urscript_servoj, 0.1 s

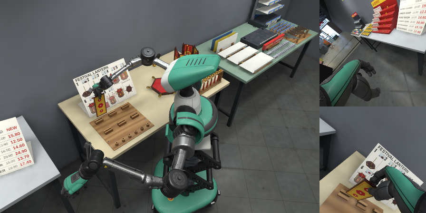R joints 113 30 -104 88 63 -91 101, 615 -156 214, 4 -4 -100, 73 -68 5, 2, tips 15 39 124, 24 55 125, 7 55 126, -10 42 57, -21 41 52. L joints 126 87 -93 91 74 -81 28, 497 553 328, 0 0 -100, -90 -45 0, 42, tips 15 -19 125, 24 -75 126, 7 -75 125, -10 -40 66, -21 -39 59. Torso joints 220. Base. Camera 129 1031 1323, 5 -72 -69, -100 -9 3
servoj([1.9793, 0.5300, -1.8140, 1.5440, 1.1070, -1.5925, 1.7594]) # right
rq_move(251) # right
set_thumb([0.015, 0.039, 0.124]) # right
set_index([0.024, 0.055, 0.125]) # right
set_middle([0.007, 0.055, 0.126]) # right
set_ring([-0.010, 0.042, 0.057]) # right
set_little([-0.021, 0.041, 0.052]) # right
servoj([2.2008, 1.5159, -1.6311, 1.5796, 1.2903, -1.4151, 0.4894]) # left
rq_move(144) # left
set_thumb([0.015, -0.019, 0.125]) # left
set_index([0.024, -0.075, 0.126]) # left
set_middle([0.007, -0.075, 0.125]) # left
set_ring([-0.010, -0.040, 0.066]) # left
set_little([-0.021, -0.039, 0.059]) # left
set_torso([0.220])
set_base([0.000, 0.000, 0.0000])

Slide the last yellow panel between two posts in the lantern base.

servoj([2.0273, 0.7041, -1.8199, 1.7145, 1.1130, -1.6094, 1.7420]) # right
rq_move(255) # right
set_thumb([0.016, 0.050, 0.120]) # right
set_index([0.022, 0.050, 0.123]) # right
set_middle([0.006, 0.050, 0.123]) # right
set_ring([-0.011, 0.042, 0.056]) # right
servoj([2.1986, 1.5168, -1.6328, 1.5806, 1.2894, -1.4120, 0.4903]) # left
set_middle([0.007, -0.076, 0.125]) # left
set_torso([0.221])
set_base([0.000, 0.000, 0.0001])
